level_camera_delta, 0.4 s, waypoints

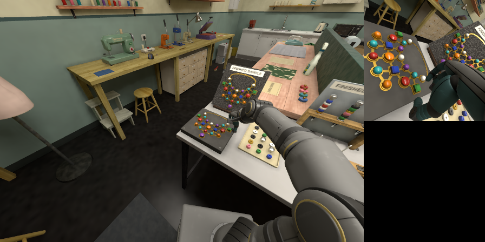R 244 430 426, -1 100 0, 5 0 100, 25, tips 13 13 90, 14 65 91, 6 37 62. Base. Head 8 42. Camera 528, 0 68 74, 100 0 0

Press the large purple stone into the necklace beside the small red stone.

R511496500500500500501t500500500i500500500m500500500 B500500500
